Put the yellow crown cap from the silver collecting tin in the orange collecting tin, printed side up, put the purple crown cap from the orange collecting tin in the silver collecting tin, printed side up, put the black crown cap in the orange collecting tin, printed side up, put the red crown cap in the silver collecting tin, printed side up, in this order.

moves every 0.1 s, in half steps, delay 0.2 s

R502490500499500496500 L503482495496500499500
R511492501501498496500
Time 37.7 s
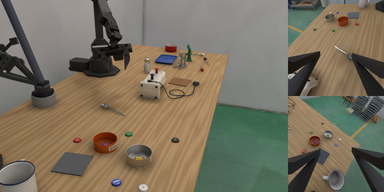C525 R437564402575566502531467411066 L475595520517566426402521497066

R526498504503496495500
R550506510510492489500 L503482495
R574516517517488484470
R595530524520488483500
R607544533521488486500
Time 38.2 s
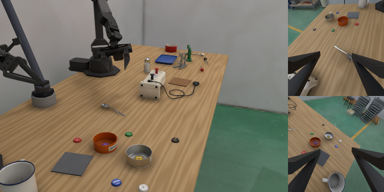C525 R441565403577564506533468411062 L474595520516566427402521497066

R616550535516492500500
R617550533512496514500
R615548531504498526500
R608548529498500533500
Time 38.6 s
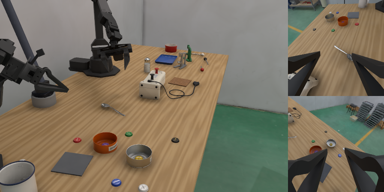C525 R460575409576562517539477411036 L474595520516566427402521497066

R597554527493498539500
R589556527490498542500
R584556524490498544500
R582556523488498544500
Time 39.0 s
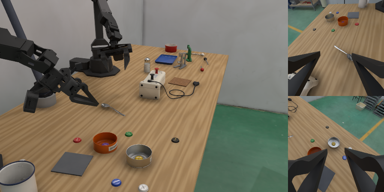C525 R475586413560578516543485411036 L474595520516566427402521497066

R579560522488496544500
R578562522488496542500
R574562523488496542500
R569562522488496542500
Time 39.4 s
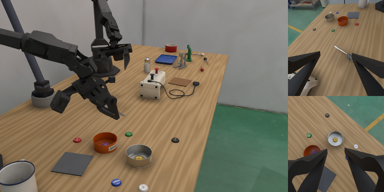C525 R485597416540591511547490412036 L474595520516566427402521497066

R563560521487496540500
R554554520488496536500
R545546516489496530500
R534538512489498521500
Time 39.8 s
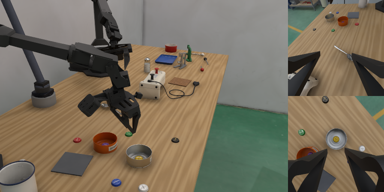C525 R496611419513599504550497414036 L474595520516566427402521497066

R525526508493498512500
R518516508
R514504505
R512494505499500496500
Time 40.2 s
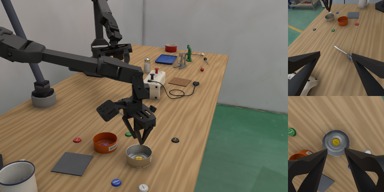C525 R499618420501600499552499414036 L474595520516566427402521497066

hold
hold
R510486506
R507500502499500496500
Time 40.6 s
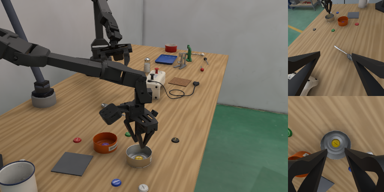C525 R499620420500600498552499415036 L474595520516566427402521497066

R502518501500500498500
R502538501
R500554502500500500500
R502556501
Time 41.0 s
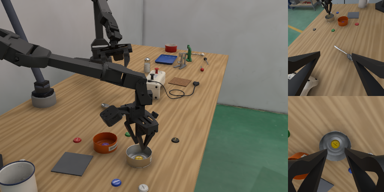C525 R499625420500600498552499415036 L474595520516566427402521497066

R503552503
R501538504500500498500
R501526504
R501512504
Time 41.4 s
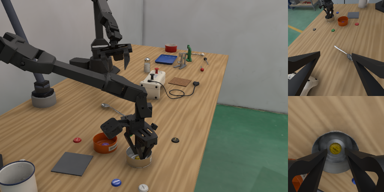C525 R499633420499600498552499415036 L474595520516566427402521497066

R501510504500500500489
hold
hold
hold
